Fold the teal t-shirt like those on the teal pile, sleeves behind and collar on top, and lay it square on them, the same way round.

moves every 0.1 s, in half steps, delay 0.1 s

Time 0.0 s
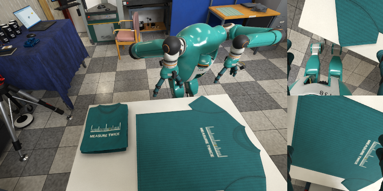C546 R523622380500600499590500544126t500425646i512574647m488574647e484597435 L621645427500600500411500455126t500575645i512426647m488426647e688597457

hold
E497493
E491478
E486466
E487469
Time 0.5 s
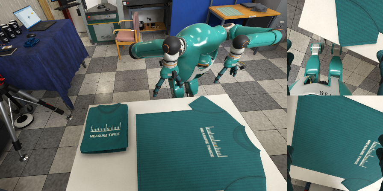C546 R523622380500600499590500544126t500425646i512574647m488574647e484597435 L621645427500600500411500455126t500575645i512426647m488426647e688597457

hold
hold
hold
hold
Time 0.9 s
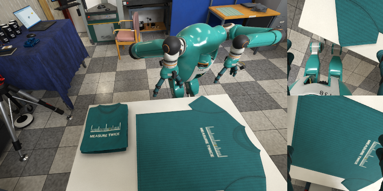C546 R523622380500600499590500544126t500425646i512574647m488574647e484597435 L621645427500600500411500455126t500575645i512426647m488426647e688597457

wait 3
B500498497
B500493492
B501487484
B501481476
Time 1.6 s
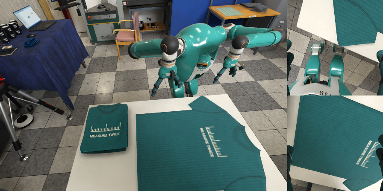C546 R518621381500600499591500542126t500425646i512574647m488574647e479597437 L617645426500600500410500457126t500575645i512426647m488426647e684597454

B501476470
B501472465
B501469460
B500467457
